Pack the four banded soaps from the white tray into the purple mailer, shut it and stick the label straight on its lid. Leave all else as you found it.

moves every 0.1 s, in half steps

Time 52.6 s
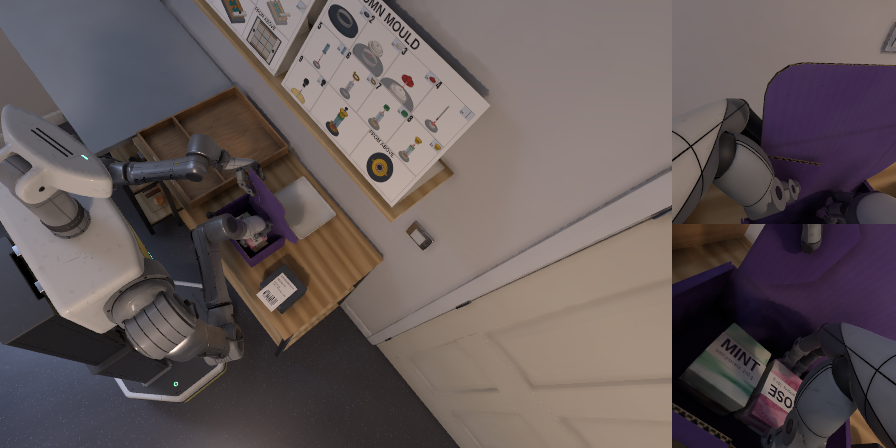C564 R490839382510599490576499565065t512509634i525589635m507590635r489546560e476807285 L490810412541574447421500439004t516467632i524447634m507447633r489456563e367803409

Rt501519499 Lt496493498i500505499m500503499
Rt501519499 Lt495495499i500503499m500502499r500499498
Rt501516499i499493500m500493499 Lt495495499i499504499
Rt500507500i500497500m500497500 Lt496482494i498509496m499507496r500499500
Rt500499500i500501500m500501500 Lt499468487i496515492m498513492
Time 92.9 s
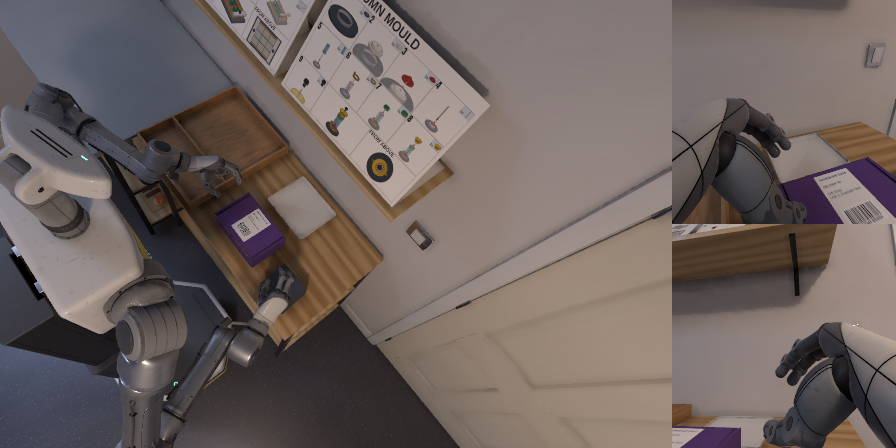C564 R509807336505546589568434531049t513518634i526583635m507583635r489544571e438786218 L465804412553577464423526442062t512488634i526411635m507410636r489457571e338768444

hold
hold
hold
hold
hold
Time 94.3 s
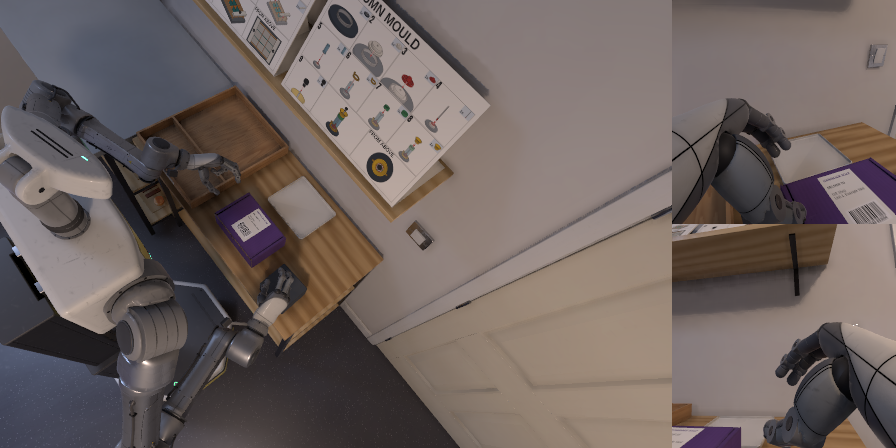C564 R509807336505546589568434531049t513518634i526583635m507583635r489544571e438786218 L465804412553577464423526442062t512488634i526411635m507410636r489457571e336766444

done
